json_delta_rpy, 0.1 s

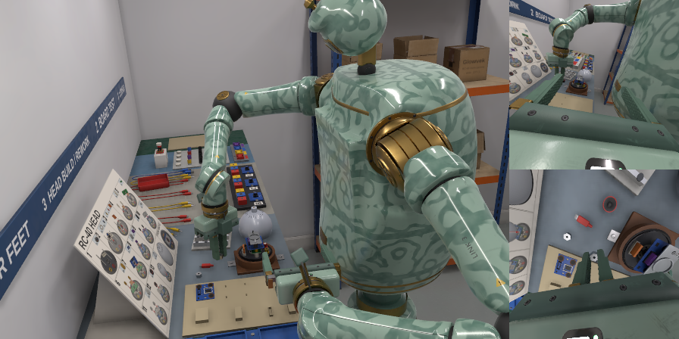R 399 -132 64, 1 -1 -100, -80 -60 -1, 14. L 243 144 208, 2 -100 0, -100 -2 0, 110. Base. Camera 380 923 718, -8 -92 -37, -99 11 -7

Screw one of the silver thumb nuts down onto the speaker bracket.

{"right": {"position": {"x": -12.2, "y": -1.9, "z": 8.9}, "rotation": {"roll": 0.1, "pitch": -0.1, "yaw": 9.4}, "grip": 0.09}}
